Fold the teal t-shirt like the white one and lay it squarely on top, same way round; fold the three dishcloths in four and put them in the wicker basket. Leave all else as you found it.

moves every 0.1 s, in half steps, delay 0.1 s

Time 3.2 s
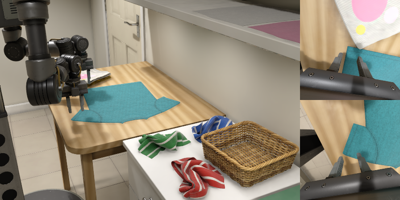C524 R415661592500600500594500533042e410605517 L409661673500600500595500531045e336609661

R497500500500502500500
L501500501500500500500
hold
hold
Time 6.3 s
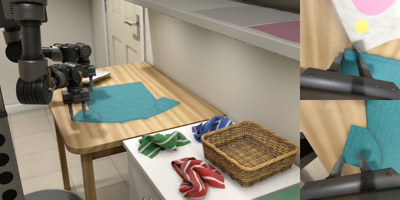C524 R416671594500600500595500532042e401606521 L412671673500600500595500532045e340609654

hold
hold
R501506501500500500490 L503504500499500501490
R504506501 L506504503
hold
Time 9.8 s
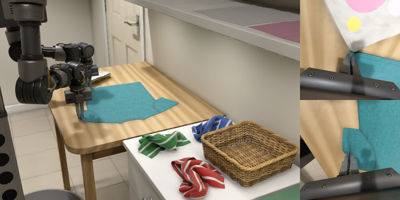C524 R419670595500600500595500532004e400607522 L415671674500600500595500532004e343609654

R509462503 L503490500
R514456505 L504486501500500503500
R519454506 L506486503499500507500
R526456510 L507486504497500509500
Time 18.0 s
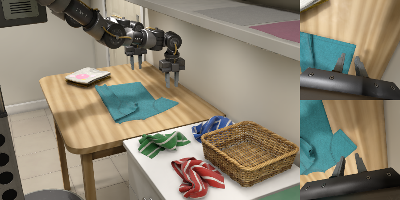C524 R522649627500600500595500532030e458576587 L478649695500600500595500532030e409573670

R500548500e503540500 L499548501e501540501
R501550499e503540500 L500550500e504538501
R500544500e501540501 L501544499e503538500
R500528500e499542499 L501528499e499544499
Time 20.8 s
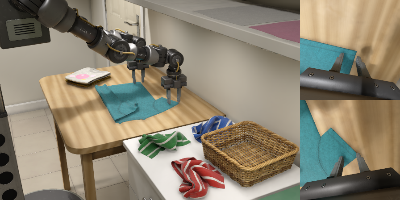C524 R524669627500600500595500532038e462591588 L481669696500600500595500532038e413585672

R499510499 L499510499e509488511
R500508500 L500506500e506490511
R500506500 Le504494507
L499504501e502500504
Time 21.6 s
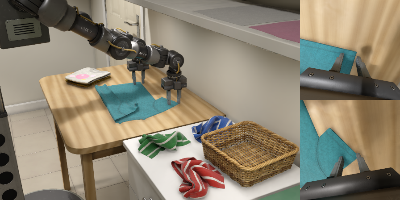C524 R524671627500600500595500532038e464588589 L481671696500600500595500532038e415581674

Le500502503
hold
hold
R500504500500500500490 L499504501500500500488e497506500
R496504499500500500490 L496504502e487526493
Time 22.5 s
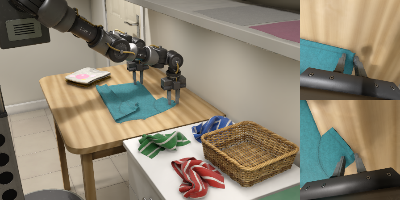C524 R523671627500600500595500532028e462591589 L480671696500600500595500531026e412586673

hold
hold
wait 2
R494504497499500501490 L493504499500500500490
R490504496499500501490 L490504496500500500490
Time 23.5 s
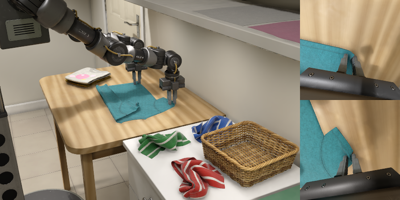C524 R522671627500600500595500531013e460593588 L478671695500600500595500531016e409590672

hold
R499504499
hold
hold
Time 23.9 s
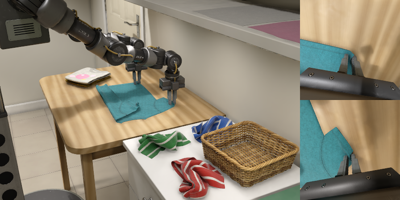C524 R522671627500600500595500532011e460593588 L478671695500600500595500531013e409590672

R493504499499500501495 L494504497500500500494
R489504498499500501495 L490504496500500500494
R489504498500500500495
hold
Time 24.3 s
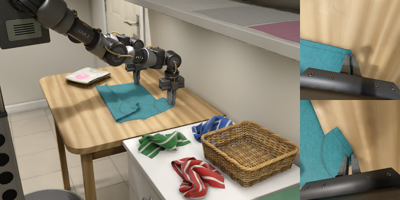C524 R521671626500600500595500531005e459594588 L478671695500600500595500531005e408592671

hold
L497504500499500501495
R499504499499500501490
hold
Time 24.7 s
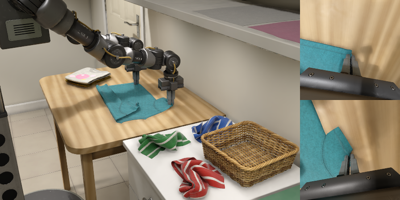C524 R520671626500600500595500531005e458596587 L477671695500600500595500531003e407593671

hold
hold
R499496499 L499500499
R497484497 L499496499
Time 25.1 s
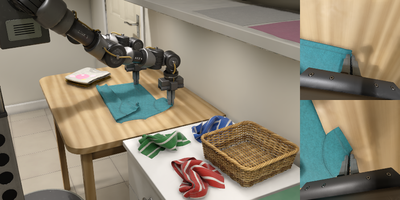C524 R520671626500600500595500531004e458595587 L477671695500600500595500531003e407593671

R494470497 L497492500
R490460496 L496486499501500499500
R484454493503500497500 L493484499503500494500
R477454492504500496500 L490482496504500490500
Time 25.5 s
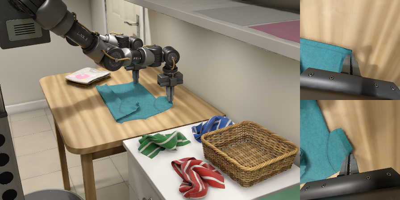C524 R519665626500600500595500531004e456598585 L477669695500600500595500531003e406595671

R471454493505500494500 L489482498504500487500
R467458491505500491500 L487484496505500486500
R464464489505500491500 L486486495505500486500
R461468489508500491500 L484486493505498486500
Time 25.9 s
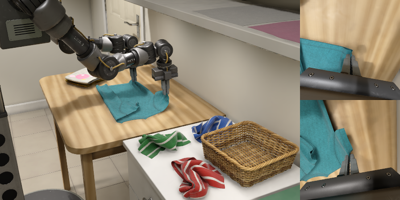C524 R513656624505600504595494531004e450606579 L474666694509600503595490531003e398603668

R460470484508500491500 L484488493504498487500
R457472485508500491500 L483488495504500487500
R454476485507500490500 L483490495505500486500
R453478486507500490500 L483490495505500486500
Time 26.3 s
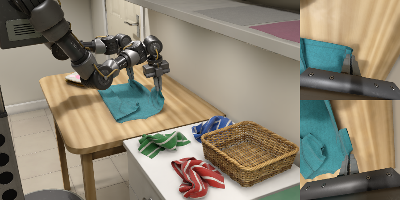C524 R505650621512599509594486531004e445613569 L471663693518598506593481531003e389611666

R453484483507500490500 L481492494505500486500
R453488483508500491500 L481494494505500486500
R451496485508500491500 L481498494507500484500
R451500485510500490500 L483500495507500484500
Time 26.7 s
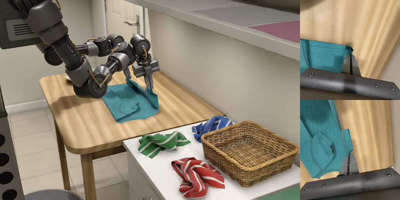C524 R496647618519597514593478530004e440619559 L467661692528595509591470530003e380616663

R451504485508500488500 L481502494505500483500
R451506482509500487500 L481500494505500483500
R451510482509500487500 L480500492506500481500
R450512483511500488500 L481500494506500481500
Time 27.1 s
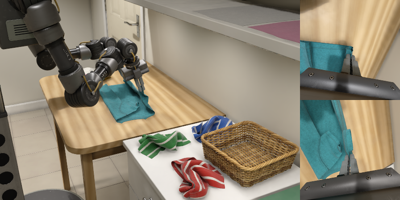C524 R486647615527594520590468528004e434622547 L464661691539591513587459529003e371621659

R454512485511500488500 L483502495505500483500
R457516487509500487500 L486504495505500483500
R463522487511500485500 L484506496506500481500
R464528489514500483500 L486508495508500480500e454512471
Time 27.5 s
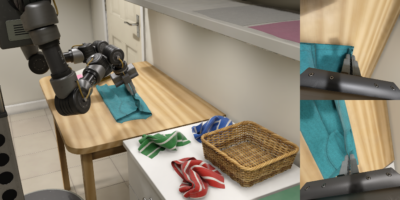C524 R477650612535590526587458526004e427624535 L460662689550585516581448527003e363624652

R467534488515500481500 L487510496508500480500e450510483
R471540490515500481500 L489512498508500480500e456508486
R479542494512500484500 L491514497506500481500e465506481
R486542498509500487500 L494514497504500484500
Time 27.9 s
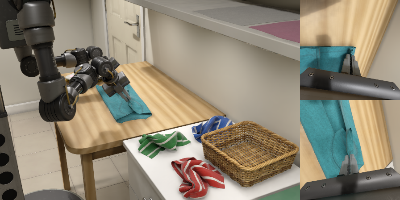C524 R471657610545582535582446521004e416625525 L458664689561577520573436524003e354626647

R494534497508500488500 L499512499504500487500
R496528499507500493500 L500510500503500491500
R499516499 L499506499503500494500
hold
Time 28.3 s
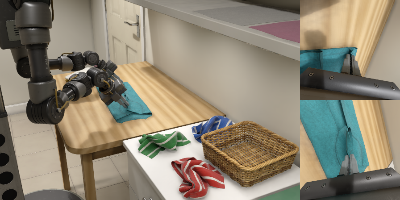C524 R469664609551577539578440518004e406625521 L457666688566571522568430522003e350626645

L500500500
hold
hold
R500500500500500500526 L500496500500500500521
L500494500
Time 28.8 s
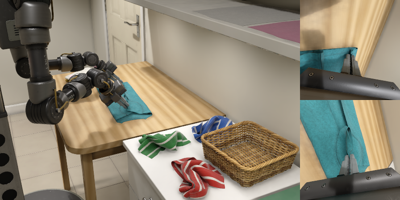C524 R469664609551577539578440518004e406625521 L457667688567571522567429522003e350626644

hold
hold
hold
hold
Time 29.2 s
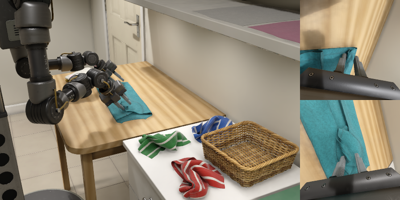C524 R469664609551577539578440518030e406625521 L457666688567571522567429522024e350626644

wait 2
Re539492482
Re577484468
R501500499e599478464
Re597476472
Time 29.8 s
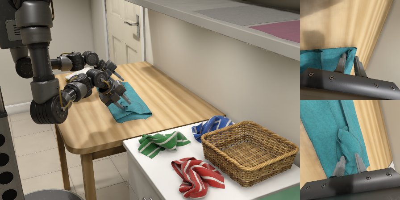C524 R469664609551577539578440518030e413624518 L457666688567571522567429522024e350626644

Re595472480
Re594468487 L499498501
Re592464492
Re586464498
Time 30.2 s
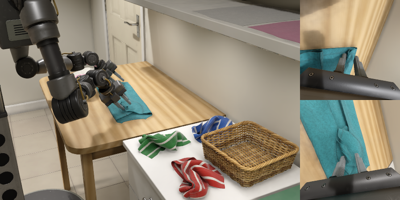C524 R469664609551577539578440518030e432619514 L457666688567571522567429522024e350626644

Re584462504
Re580460508
Re577458514
Re571458517
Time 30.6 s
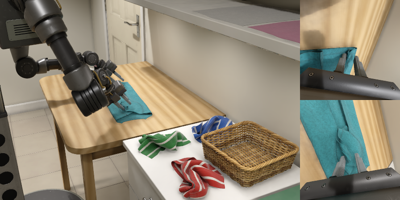C524 R469664609551577539578439518030e449611515 L457666688567571522567429522024e350626644

Re569458520
R491498495e552466521 L493500499499500501500
R477496490499500501500e529484519 L479498494
R458492486496500504500e511500524 L464494489499500504500
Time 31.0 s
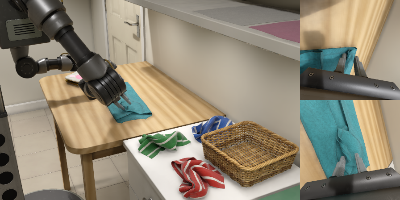C524 R469664609551577539578439518030e462603519 L457666688567571522568430522024e349626644

R449488485495500506500e506506538 L451492485499500507500
R457480490492496506500e508502538 L451486482499504510500
R475472501486488506500e497504503 L455482480503510514500
R491464513483484506500e463522463 L467476483506514517500
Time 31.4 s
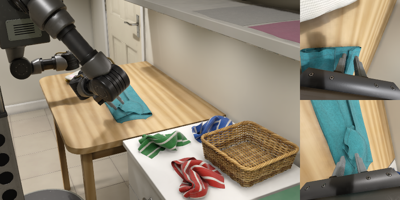C524 R461662606548580537579443521030e464603525 L449664685564574521571433522024e343626642

R503458514482482505500e428544452 L474474484508516515500
R509456511483484503500e417554472 L478472488508516515500
R512456511483482503500e429548505 L481470488508516515500
R516456518482480505500e452538534 L484468491509518517500
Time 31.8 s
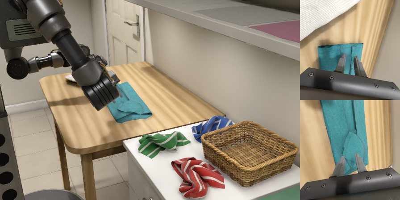C524 R460654608540586532578450536030e453610519 L443659682558580519579440511024e339627646

R516464523482480505500e469528548 L487476493509522517500
R516480523483480503500e479520549 L491486497510524515500
R516492521485480502500 L498492496512526511500
R515498519487482502500 L500494494513528507500
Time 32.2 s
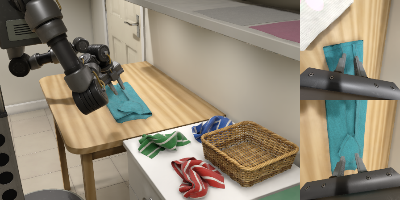C524 R463647612533591526574458553030e445617527 L440654681551584516586449496024e339627658

R513498521490482502500 L501496493513530504500
R514500524492482503500 L503496491511532502500
R515500525490482502500 L505496491511530502500
R516500523490482502500 L507498490511530502500
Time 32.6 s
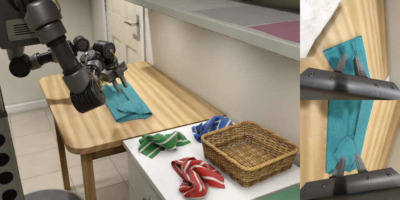C524 R466647616528593523567464565030e441619535 L440653680551585513584453474024e340627653

R518500522492482500500 L505498488513530504500
R516500523490482502500 L507498487513530504500
R516500523490482502500 L508496486513530504500
R518500525490482502500 L509498484511530502500
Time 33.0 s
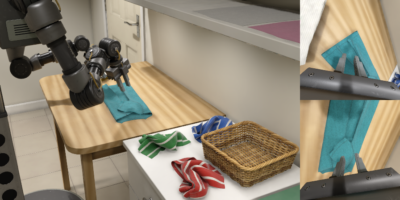C524 R469647621524595520558469575030e439620543 L441653677552585510578458453024e342627648

R518502525492482500500 L509498481511530502500
R519500526493482502500 L511498480513530504500
R519502526492482503500 L512498478513530504500
R519502526490482502500 L512498478510530504500
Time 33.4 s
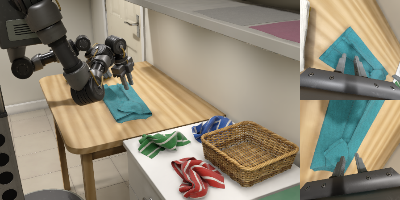C524 R473647626521596517548475584030e438620551 L443652674552585506566465434024e345627645

R519502526490482502500 L513498477510530504500
R521502525490482502500 L516498474513528504500
R522504526490482502500 L517498472513528504500
R522502529490482502500 L516498471511530502500
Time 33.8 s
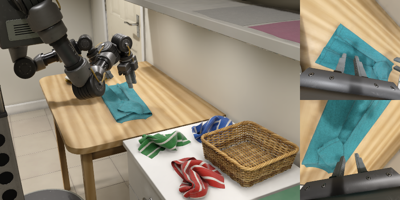C524 R477648631517598513538482591030e439619560 L446652669550586503552472419024e348626645

R522504529490482502500 L517498470511530502500
R524504527493484502500 L519500468513530504500
R525506529493482502500 L519500468513530504500
R527506530490482502500 L520498467510530504500
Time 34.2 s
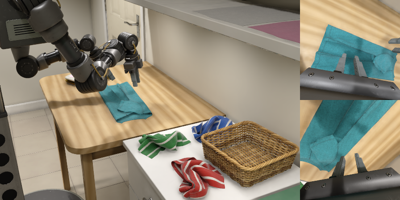C524 R481649637514599508526488596030e439616569 L450652663549587500535481408024e351626647

R524506530490482502500 L520498464511530502500
R525506532490482502500 L521498462511530502500
R525508529493482502500 L520500467511530502500
R525506529493484502500 L521500465510528504500
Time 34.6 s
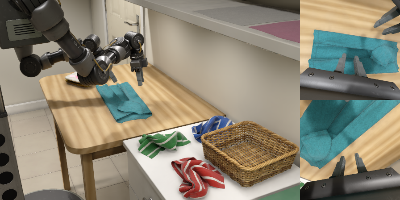C524 R486650643512599503514495599030e441612578 L454652656547588498515490402024e355626648

R521506525493486502500 L517500470510522504500
R516504518494490500500 L515500475507518501500
R509502511497494500500 L508500486504512501500
R504500504
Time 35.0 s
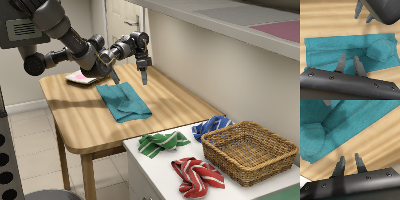C524 R491651648510599500504500600030e443607586 L457652650544590496499496400024e360624649

hold
R500500500
hold
B500500501
B500500510
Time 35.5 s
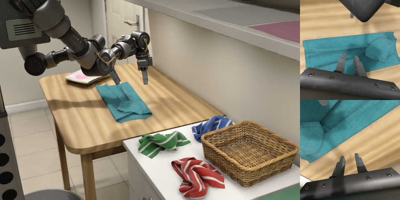C524 R491652649510599499503500600030e443606587 L458651650544590496496497400024e361624649

B500500527
R499500501500498500500 L499500501 B500500544
R497500506 L496500504 B500500556
B500500564
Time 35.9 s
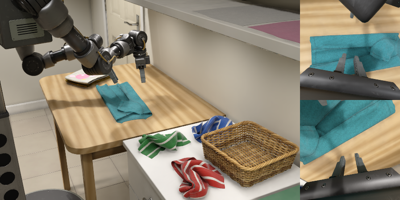C524 R487652658510599500496500600030e443606593 L453651656544590499504497400024e356624649

R497498503 B500500565
L500500500 B500500562
B500500554
L501500499 B500500542
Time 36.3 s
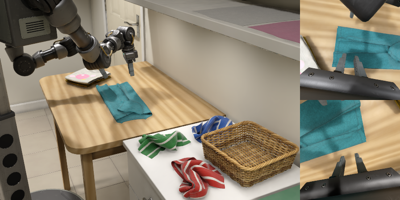C524 R470652683510599502476500597030e440606610 L438651675543590507523497403024e344624648

R501500499 B500500525
R503500497
R504500496 L503498497
R504500496
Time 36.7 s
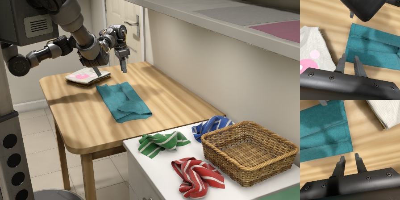C524 R461652693510599503468500595030e438606617 L430652682543590511531497405024e339624647

L501500499
hold
hold
hold
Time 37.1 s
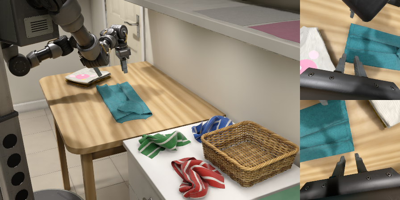C524 R462652692510599503468500595030e438606617 L431651681543590511531497405024e339624647

hold
R500506500500500500510 L500506500500500500516
R500512500 L500512500499500501500
R497520500499500501500 L499520501
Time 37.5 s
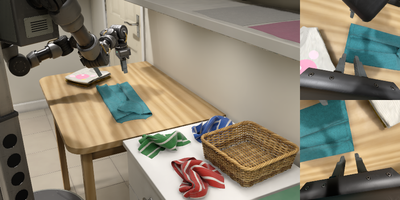C524 R462652692510599503468500595030e438606617 L431652681543590511531497405024e339624648

R497526500 L499524501499500504500
R499532499497500500500 L499530501499500504500
R499534499496500502500 L500532500499500504500
R500534500 L500532500499500504500
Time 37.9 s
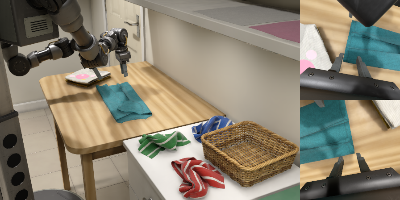C524 R462657692509600502468501595040e436606617 L430657681540591510531497405040e339624649

R500532500499500501500 L500532500499500504500
R499532499497500500500 L500532500499500504500
R499534499 L500532500499500504500
R499532501 L500530500
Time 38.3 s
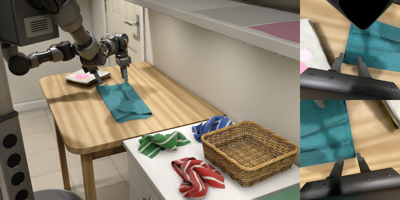C524 R462664692508600500468503595040e435606619 L430663681538592510531497405040e338624652

R500530500 L500528500
R500522500 L499524499
R500516500 L500518500
R500510500
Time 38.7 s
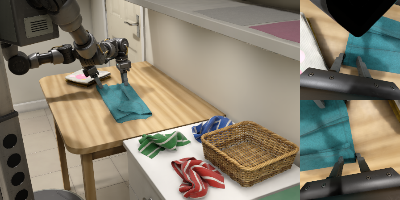C524 R462670692508600499468503595040e434605620 L430669682537593509531497405040e337624655

R500504500
hold
R500504500499500501500 L500502500
hold
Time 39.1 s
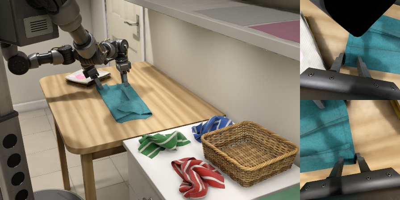C524 R462671692508600499468503595040e433605620 L430670681537593509531497405040e337624655

hold
hold
R501502496500500500486 L501502496499500501490
R503502491 L503502491499500501490
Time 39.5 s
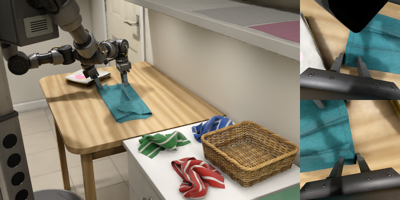C524 R462671692508600498468504595040e433604621 L430670681537593509531497405040e337624655

L503502491500500500490
hold
L499502501500500500496
hold
